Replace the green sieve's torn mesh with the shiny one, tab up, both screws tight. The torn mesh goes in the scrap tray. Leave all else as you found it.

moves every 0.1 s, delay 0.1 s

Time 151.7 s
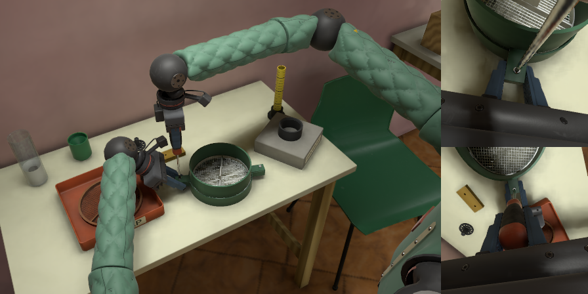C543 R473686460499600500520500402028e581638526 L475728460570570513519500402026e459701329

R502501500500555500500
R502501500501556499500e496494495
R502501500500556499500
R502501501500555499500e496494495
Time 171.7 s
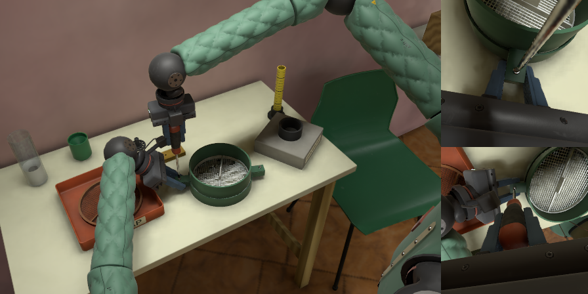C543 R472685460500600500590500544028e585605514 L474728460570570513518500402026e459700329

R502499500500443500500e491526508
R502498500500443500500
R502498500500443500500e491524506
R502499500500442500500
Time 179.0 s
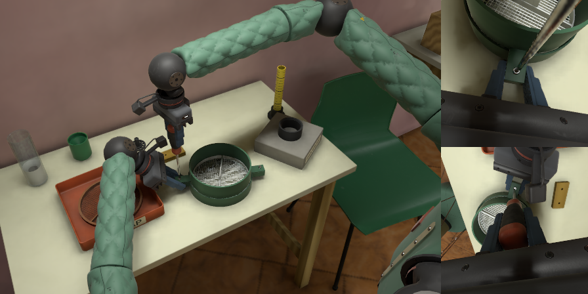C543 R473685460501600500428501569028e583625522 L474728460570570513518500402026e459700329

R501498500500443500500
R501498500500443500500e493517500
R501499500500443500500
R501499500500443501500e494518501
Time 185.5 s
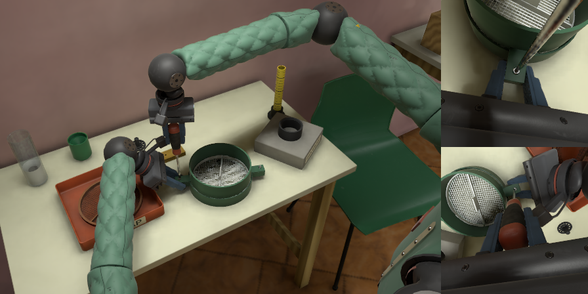C543 R473685460500600500401500485028e582632524 L475728460570570513518500402026e459700329

R501499500500444500500
R501498500500443500500e495514500
R501499500500447500500
R501497500500465500500
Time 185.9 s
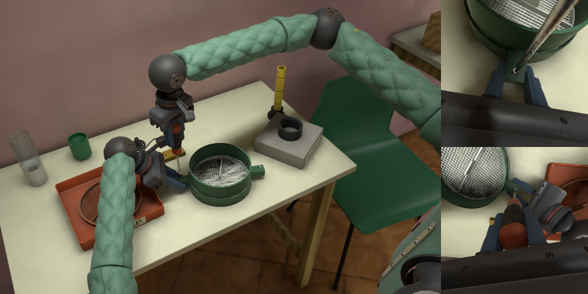C543 R473685460500600501442501419028e581637525 L475728460570570513518500402026e459700329

R501499500499486500500
hold
hold
R502502500
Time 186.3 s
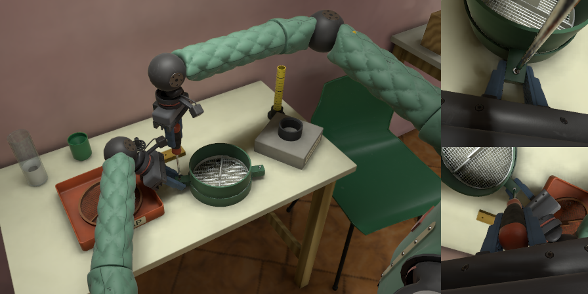C543 R472685460500600500460500408028e580639525 L475728460570570513518500402026e459700329

R502506501500504500500
R502505501500522500500e497502498
R502502501500543500500e496497496
R502501500501554499500
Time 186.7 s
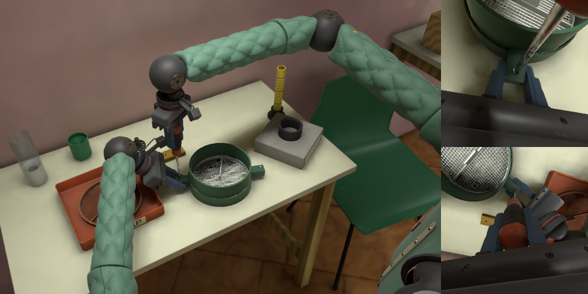C543 R472687460500600500443500418028e581639526 L475728460570570513518500402026e459700329

R502501500500558499500e496495495
R502501500500557499500
R503501500500558500500e497494496
R503501500500558499500
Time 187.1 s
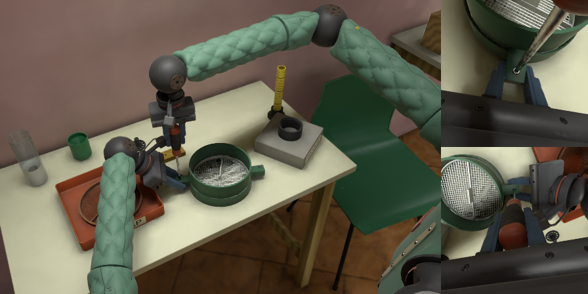C543 R472687460500600500401500483028e582634525 L475728460570570513518500402026e459700329

R502501500499559499500e497492495
R502501500499559499500
R502501499500557499500
R502501499500557499500e496493494
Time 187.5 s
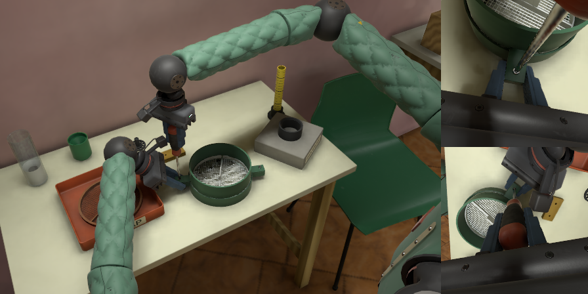C543 R473687460500600500420500560028e582629524 L475728460570570513518500402026e459700329

R502501499499558499500
R502501499499557500500e497491494
R502501499499557500500
R502501499499558500500e496491493
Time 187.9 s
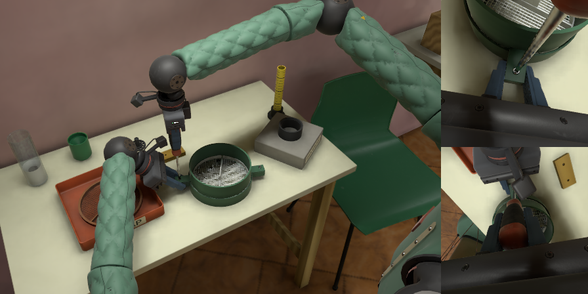C543 R473687460500600500489500599028e583623522 L475728460570570513518500402026e459700329

R502501499499557500500
R501501499499558500500e496490492
R501501500499558500500
R501502500499558500500e496490491
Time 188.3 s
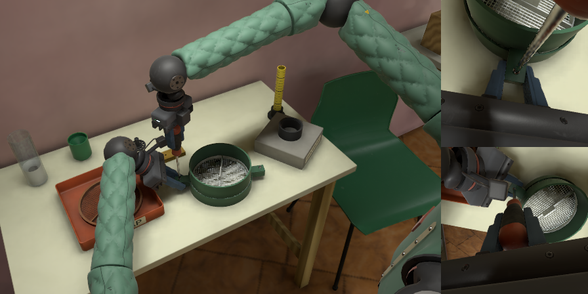C543 R473687460500600500571500571028e584615519 L475728460570570513518500402026e459700329

R501502500499558500500
R501502500500560500500e496487489
R501502500500560500500
R501502500500560500500e495485487
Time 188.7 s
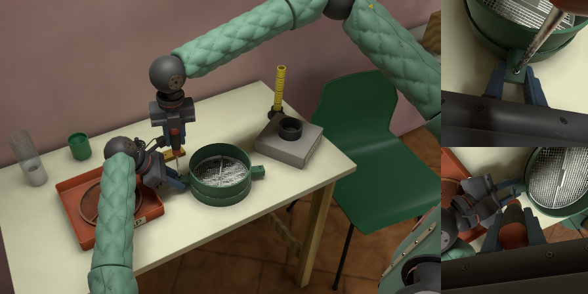C543 R472687460500600500600500508028e585610516 L474728460570570512518500402026e459700330

R502502500500556501500
R502502500500538501500
R502502500500518500500
hold
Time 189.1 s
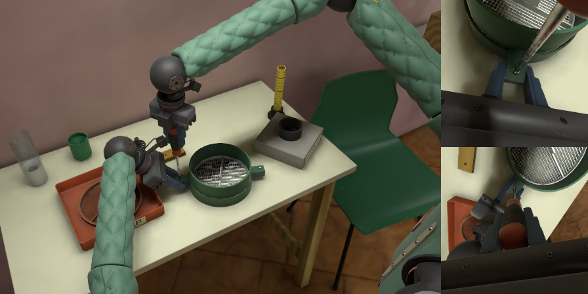C543 R473687460499600500587501451028e585602512 L474728460570571512517500401026e459700330

hold
R502501500500500500500
R502500500500497500500
R502500500500497500500
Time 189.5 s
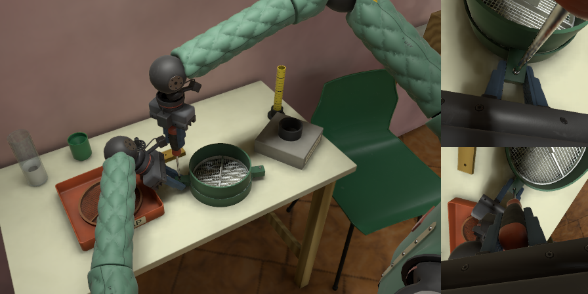C543 R472687460500600500587500451028e585602512 L474728460570571512517500401026e459699330

hold
hold
R501496501
R501494501500496500500e494505498
R502493500500478500500e493512502
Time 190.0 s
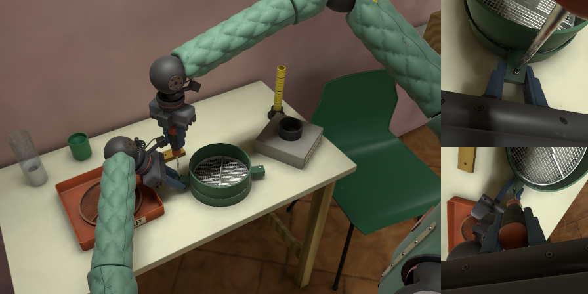C543 R472687460500600500588500453028e585603512 L475728460570571512517500402026e459699330

R502495499500457500500e493521508
R502498500500447500500e492527511
R502499501500446500500
R502499500499444500500e492527509
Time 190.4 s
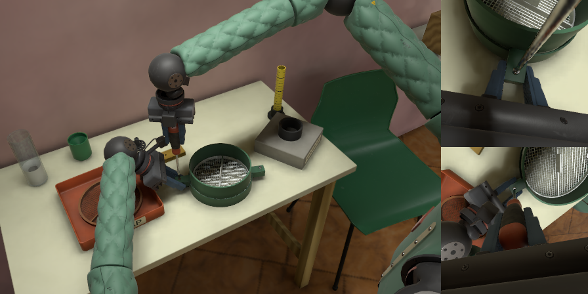C543 R472685460500600500600500500028e585607515 L475728460570571513518500402026e459700329

R502499500499444500500
R502498500500445500500e492524506
R502499500500445500500
R502498500500444500500e492521504
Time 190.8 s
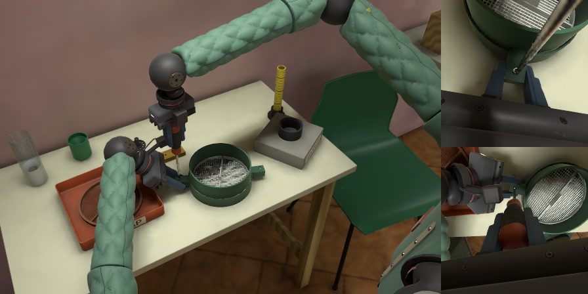C543 R473686460500600499571500571028e584615519 L475728460570570513518500402026e459700329

R502499501500449500500
R502498501500466500500
R501499500500487500500
hold
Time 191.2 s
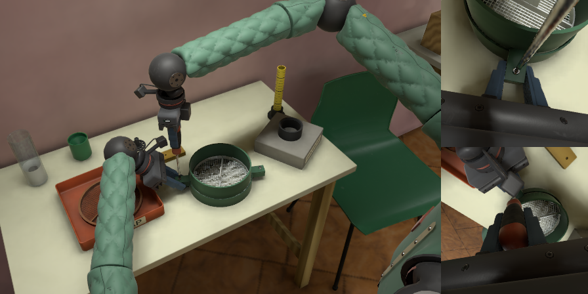C543 R473685460501600500510500599028e584621521 L475728460570570513518500402026e459700329

hold
R502503501
R502506501500503500500
R502506501500518500500e495503497
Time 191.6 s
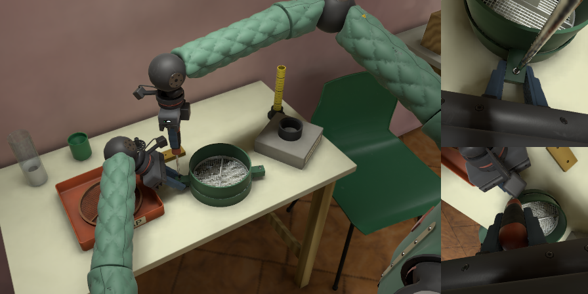C543 R473686460501600500509500600028e583622521 L475728460570570513518500402026e459700329

R501503500500534500500e495497495
R501503500500543500500
R501503500500543500500e495494493
R501502500500528500500
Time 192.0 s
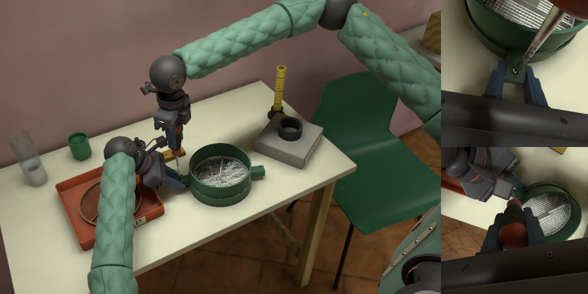C543 R473687460500600500546500589028e584619521 L475728460570571513518500402026e459699329

R501502500500514500500
hold
hold
R502502501500518501500
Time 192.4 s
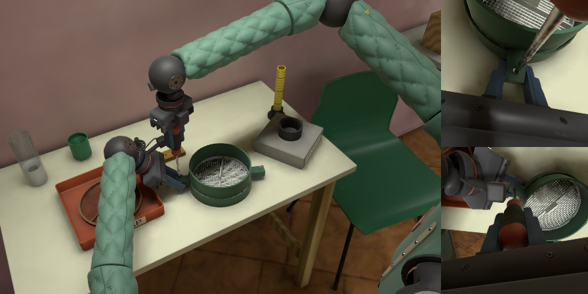C543 R473687460501600500564500577028e584616519 L475728460570571512517500401026e459700330

R502502501500529501500
R502502501500525500500
R501502501500513500500
hold
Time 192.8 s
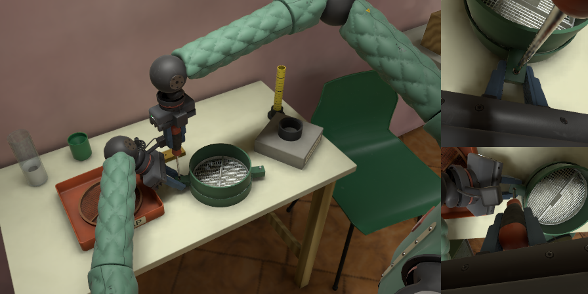C543 R473687460500600500580500560028e584615519 L475728460570571512517500401026e459700330

hold
R501502500500518500500e496499496
R501502500500529500500
R501502500500525500500
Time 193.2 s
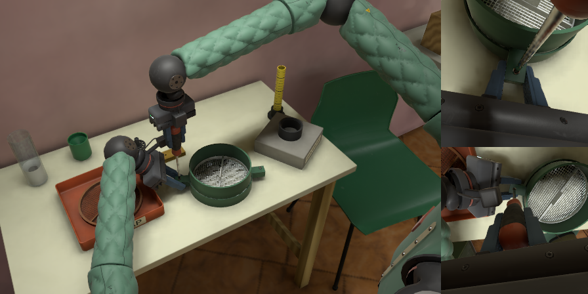C543 R473687460500600500584500554028e584614518 L474728460570571512516500401026e459699330

hold
hold
hold
R502502501500518501500
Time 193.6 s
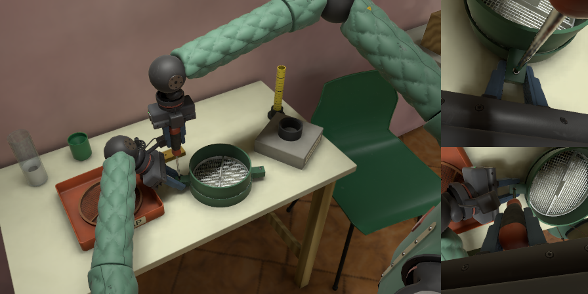C543 R472687460500600500592500538028e584612518 L474728460570571511516500401026e459699330

R502502501500530501500e495497494
R502502501500525500500
R501502500
R501502500500507500500
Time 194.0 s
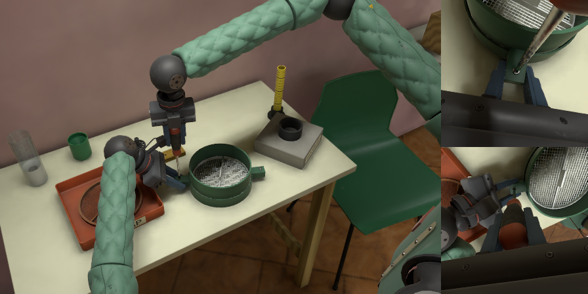C543 R473687460500600499599500516028e585610517 L474728460570571511516500401026e459700330

hold
hold
R502502501500519500500
R501502501500530500500e494497494
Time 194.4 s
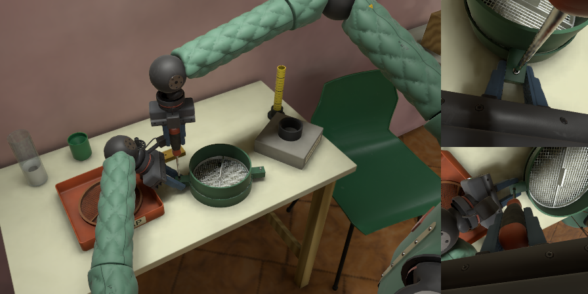C543 R472687460500600500599500515028e585610516 L474728460570571511516500401026e459699330

R501502500500526500500
hold
hold
R502502501
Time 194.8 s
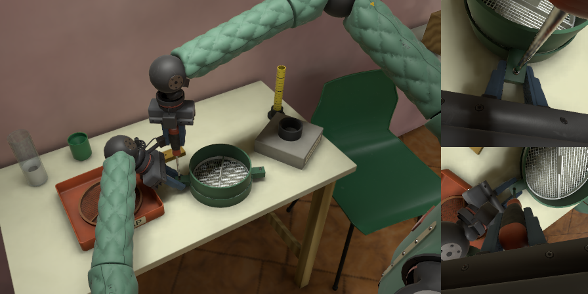C543 R472687460500600500600500491028e585607515 L474728460570571511516500401026e459699330

R502502501500508500500
R502502501500521500500
R501502501500535500500e494495491
R501502501500543500500
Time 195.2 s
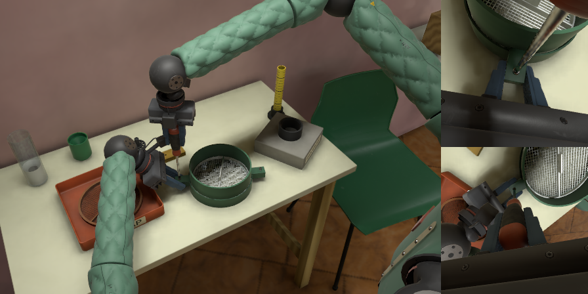C543 R472687460500600500598500478028e585605514 L474728460570571511515500401026e459699330

R502502501500543500500
R502502501500530500500
hold
hold
